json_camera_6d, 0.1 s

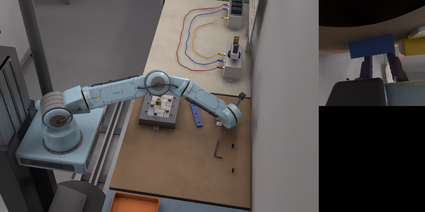R 336 36 1821, 26 -3 97, -94 -25 24, 26. Base. Camera 2163, 2 -71 -70
{"arm": {"position": [0.336, 0.036, 1.821], "rotation": [-0.239, 0.967, 0.090, -0.936, -0.254, 0.244], "gripper": 0.026}, "base": [0.000, 0.000, 0.000]}

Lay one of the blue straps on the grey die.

{"arm": {"position": [0.336, 0.035, 1.820], "rotation": [-0.240, 0.967, 0.089, -0.936, -0.255, 0.245], "gripper": 0.000}, "base": [0.000, 0.000, 0.000]}
